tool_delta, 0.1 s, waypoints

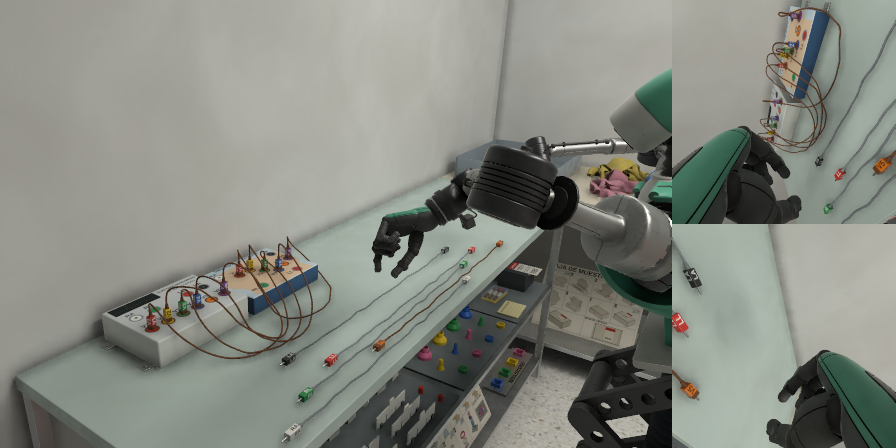R 500 447 1532, 39 73 55, -82 0 58, 11, tips 15 29 124, 15 65 125, 6 44 74, -10 40 66, -21 39 59. L 107 443 980, -39 73 -55, 82 0 -58, 11, tips 15 -28 124, 15 -65 125, 6 -43 74, -10 -40 66, -22 -39 59. Base. Camera 1419, 1 34 94, 100 -2 0

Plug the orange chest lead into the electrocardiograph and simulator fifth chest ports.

R500499500500501500499t500500500i499501500m500500499r500500500l500500500 L501501499500501500500t500500500i499499500m500500500r500500500l500500499 B500499500
